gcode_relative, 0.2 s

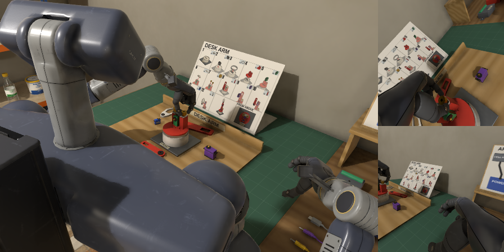R 382 -329 150, 29 53 -80, 95 -3 33, 68, tips 15 5 124, 24 89 125, 6 88 125, -10 40 66, -22 39 59. L 575 76 142, -1 1 -100, -79 61 1, 8, tips 16 -31 124, 15 -64 125, 7 -44 65, -9 -40 58, -22 -41 52. Base. Camera -221 -310 657, 76 35 -55, 43 -90 3

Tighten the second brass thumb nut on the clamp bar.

T1 G91 G1 X0.0 Y0.0 Z0.0 A0.0 B0.0 C0.0 S68.2
T2 G91 G1 X0.1 Y0.3 Z-0.2 A0.0 B-0.4 C22.4 S6.5
T2 M100 (thumb) 0.1 -1.3 0.3
T2 M100 (index) 0.0 -1.0 0.2
T2 M100 (middle) -0.5 0.0 4.4
T2 M100 (ring) -0.5 0.0 4.0
T2 M100 (little) 0.4 1.0 3.4
